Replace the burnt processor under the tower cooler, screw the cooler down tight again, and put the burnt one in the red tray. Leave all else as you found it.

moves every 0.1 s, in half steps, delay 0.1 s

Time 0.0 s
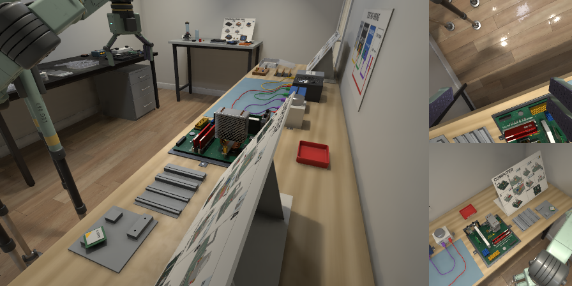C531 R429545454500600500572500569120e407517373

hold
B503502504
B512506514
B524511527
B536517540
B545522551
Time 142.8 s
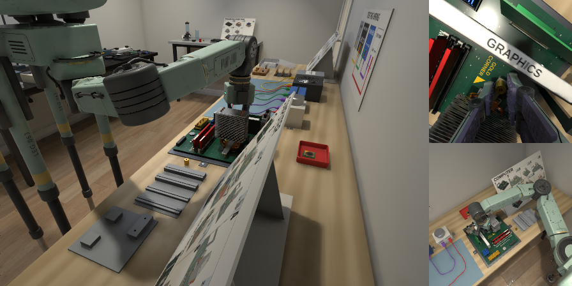C531 R518590420499600496592503538019e466539350

R502500500501394506500e500492502
R500500500501392504500
R500500500501390504500e502510498
R502502500501392506500e500492502
R502500500501392506500
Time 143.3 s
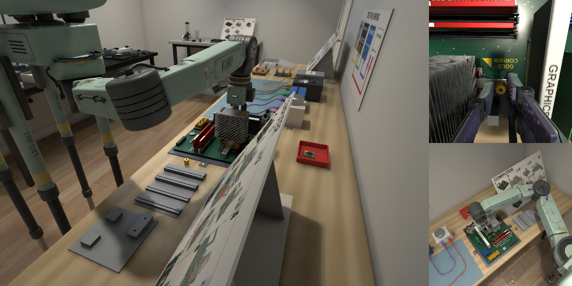C531 R519590420498600495516505599019e467539351

R500500500501392504500
R500500500503390505500
R500500500501400504489
R500500500500438502500
R500500500500488502500
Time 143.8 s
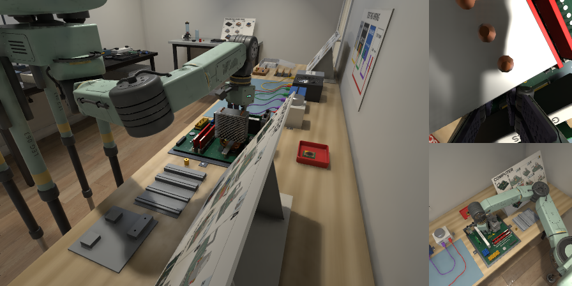C531 R519590420499600495435503576012e468543350

R500500500498544500500
R500500500499586496500
R500500500499606494500
R500500500499610494500
R500500500497610495500
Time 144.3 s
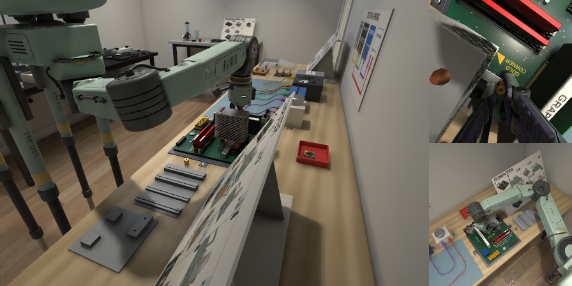C531 R519590420498600496503504600011e467539350

R500500500497608495500
R500500502497608493500
R500500502497608493500
R500500502497610493500
R500500500499610494500
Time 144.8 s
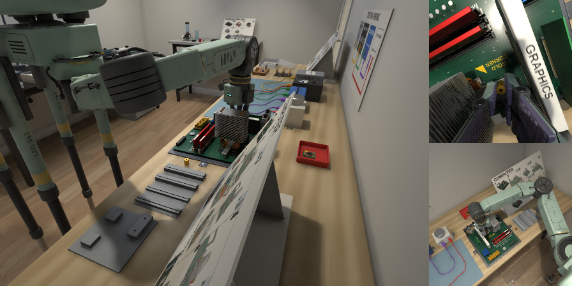C531 R518590420498600495587504550010e465531351

R500500500499608494500e495482503
R502500502497608495500e500494502
R502500502497608495500
R502500502497608493500e500500500
R502500500497610493500e500504498
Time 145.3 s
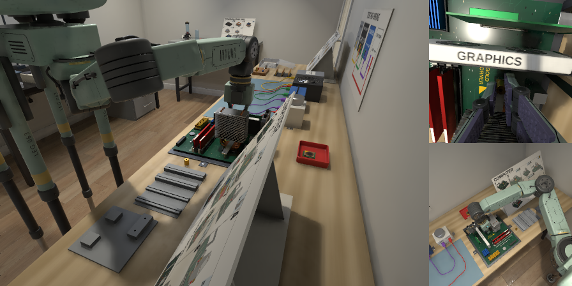C531 R518590421498600495588500453010e464528352

R502500500499602494510
R502500500499562496508
R500500500498510498500
R500500500500456502500
R498500500501414504500
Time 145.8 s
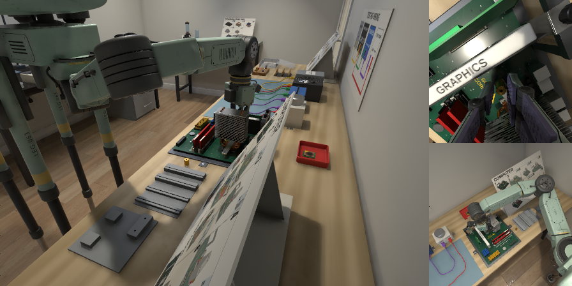C531 R519590421498600495568498427019e464528352

R500500500503394505500
R500500498501390504500
R500500498501394504500
R500500500501390506500
R500500500501392506500
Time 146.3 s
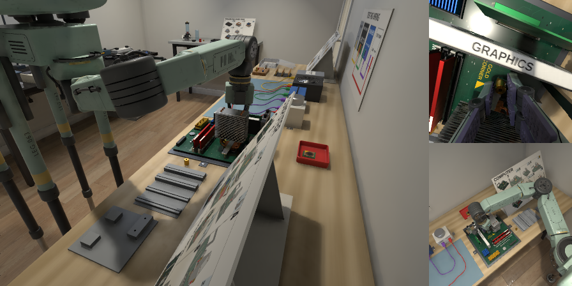C531 R518590420498600496598502519019e466536351

R500500500501394504500
R500500500501392504500
R500500500501390506500e500496500
R500502498501392506500
R500500498501390504500
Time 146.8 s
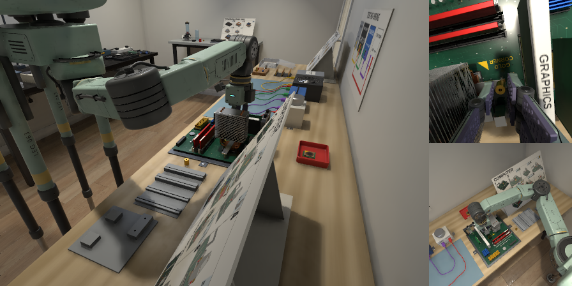C531 R518590420498600495536505593019e467539350

R502500500501390504500e500500500
R502500500501394506500e499486504
R500500500501394506500
R500500500501398504500
R500500500502436502500
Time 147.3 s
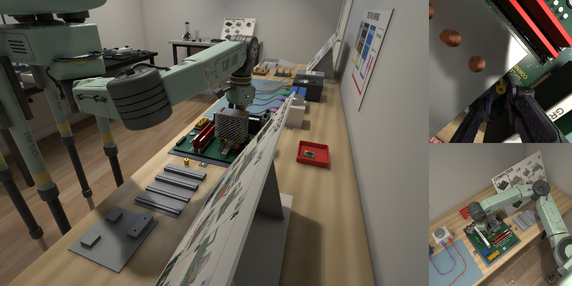C531 R519590420498600495441503581019e467541351

hold
R500500500500496500500
hold
hold
hold
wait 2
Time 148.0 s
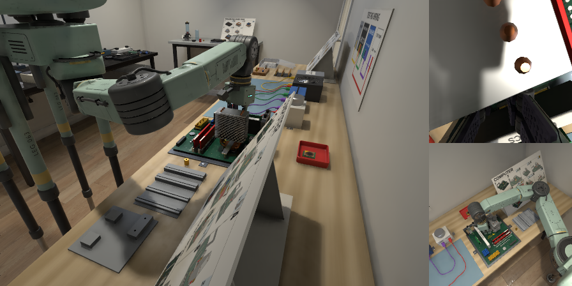C531 R519590420498600495433502574019e467542350

R500502500
hold
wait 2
R500500500500502500481
R500500500500512500500
R500500500498546498500
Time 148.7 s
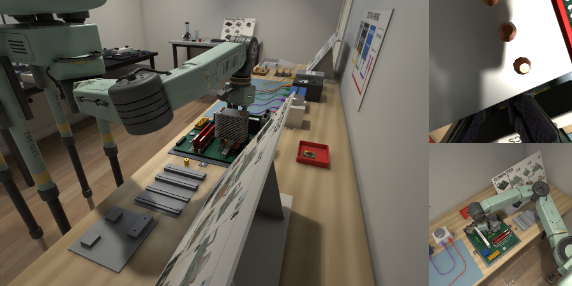C531 R519590420498600495436502577013e467542350

R500500500499582496500
R500500500499602496500
R500500500499604496500
R500500500497602493500e490464503
R500498500497604493500
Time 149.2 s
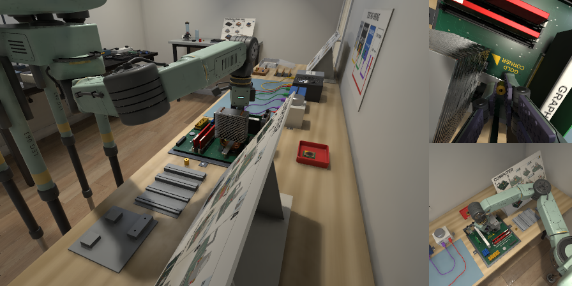C531 R518590420498600496519505598011e466535351

R500498502497606493500
R500498500499606496500
R500498500499604496500
R500498502497602495500e497486504
R500498502497578495500e504506501
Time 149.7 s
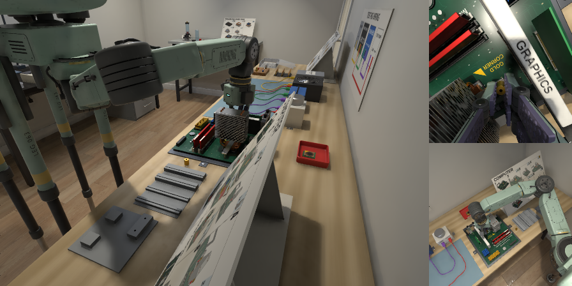C531 R518591420498600496592504540010e464529352

R500498502497558495500
R500498500499548496500
R502498500498544498500
R502498500498546498500
R502498500498544498500
